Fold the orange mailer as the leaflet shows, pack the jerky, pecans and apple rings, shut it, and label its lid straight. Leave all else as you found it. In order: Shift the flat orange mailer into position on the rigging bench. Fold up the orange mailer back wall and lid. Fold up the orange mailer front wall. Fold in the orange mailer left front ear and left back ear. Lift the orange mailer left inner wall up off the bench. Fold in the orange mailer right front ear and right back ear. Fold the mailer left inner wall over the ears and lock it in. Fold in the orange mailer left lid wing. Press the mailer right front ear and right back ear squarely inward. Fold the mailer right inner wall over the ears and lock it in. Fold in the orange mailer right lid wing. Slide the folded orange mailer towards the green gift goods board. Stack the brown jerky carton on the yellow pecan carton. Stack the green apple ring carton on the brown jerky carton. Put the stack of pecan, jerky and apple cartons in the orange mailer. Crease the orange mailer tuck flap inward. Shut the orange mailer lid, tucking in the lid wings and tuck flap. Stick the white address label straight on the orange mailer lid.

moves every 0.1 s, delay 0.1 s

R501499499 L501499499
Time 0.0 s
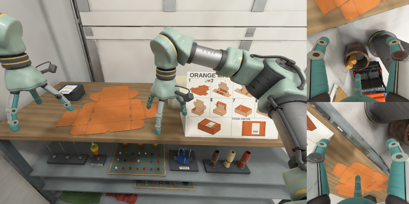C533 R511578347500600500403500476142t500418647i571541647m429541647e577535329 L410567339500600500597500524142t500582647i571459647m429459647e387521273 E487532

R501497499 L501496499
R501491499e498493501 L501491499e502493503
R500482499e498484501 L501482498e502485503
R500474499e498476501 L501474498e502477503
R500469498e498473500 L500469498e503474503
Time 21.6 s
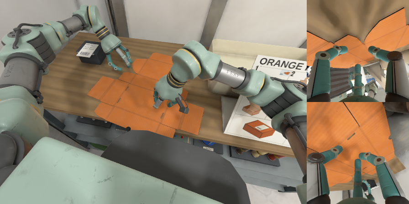C556 R507613328469595510405469498030t500453647i510506647m490506647e589573299 L467615385552581473535509593059t500538647i532482646m468481646e415559334 E519555

R501502524503499496500t500512500 L503499506492486498500
R501502524503499496500t500512500 L502499506492486498500
R500502524503498496500t500513500 L503499506493487498500
R500503524503499496500t500513500 L502499506493487498500
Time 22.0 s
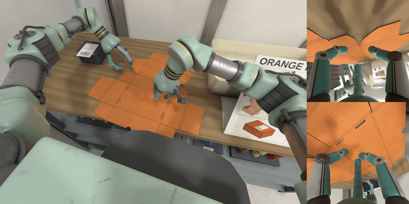C556 R507614336474596512404474496021t500467647i510506647m490506647e587571301 L468615388558577474520518596059t500538647i532482646m468481646e416561334 E519555

R501502525503499496500t500513500 L502499506493486498500
R501501525503499495500t500513500 L502499506493486498500
R501502524502498495500t500510499i497498499m503498499 L502499506493486498500
R500502524502498496500t500513493i483490489m517490489 L503499506493486498500
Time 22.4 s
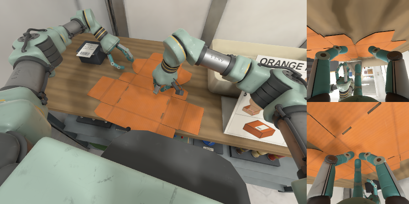C556 R507616347480597515402481493008t500485647i509505646m491505646e580567304 L469616392565573478501528596059t500538647i532482646m468481646e418563335 E519555

R500502524503499496500t500504500i501500500m499500500 L503499506493486498500
R500502524503499496500t500506498i493497496m507497496 L503499505492487497500
R501503524503499496500t500506498i492497495m508497495 L502499505492487497500
R501502524503499496500t500499502i503503502m497503502 L502498505493486498500
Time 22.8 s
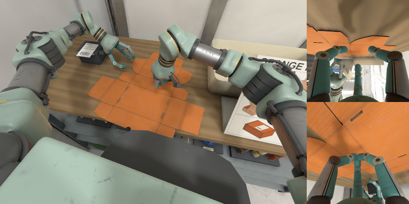C556 R507617356484597517401485491000t500490645i506503645m494503645e575565305 L469616394570569482488536592059t500538647i532482646m468481646e419565335 E519555

R501502524503498496500t500498502 L502498505493486498500
R501502524503498496500 L502499505493486498500
R500502524502499496500 L503499505493486498500
R500502524503499496500 L503499505493486498500
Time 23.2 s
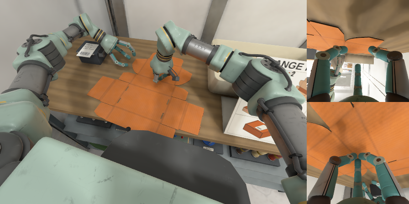C556 R508619366489597520401491489005t500489647i509505647m491505647e568563307 L470616398575566489473545585059t500538647i532482646m468481646e418566334 E519555

R500502524503499495500 L503498505492486498500
R501502524503499495500 L502499505492487498500
R501502524503499496500 L503498505493487498500
R501501522503499496500 L503498505494487498500
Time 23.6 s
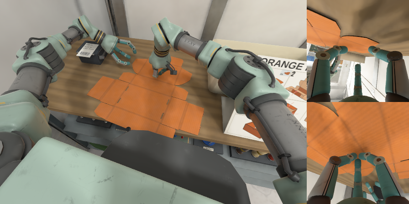C556 R508620375494597522401497487006t500489647i509506647m490506647e558561308 L471616401578563496460554574059t500538647i532482646m468481646e417568333 E519555

R501500513 L502498502496491499500
R500499504501499499500
hold
hold
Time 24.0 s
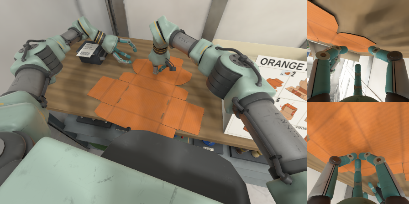C556 R508621381496597524401500486006t500489647i510506647m490506647e550560308 L471616402579562501454559567059t500538647i532482646m468481646e415569332 E519555

hold
hold
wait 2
R501498497
R502498496 L502498496
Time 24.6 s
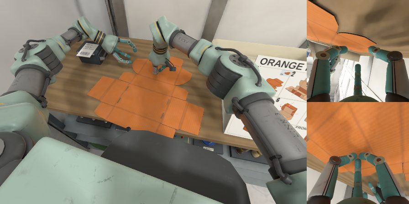C556 R508621381496597524401500485006t500489647i510506647m490506647e550560308 L471616402579562501454558567059t500538647i532482646m468481646e415569332 E519555

hold
hold
R501498497
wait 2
R501505496 L502501497
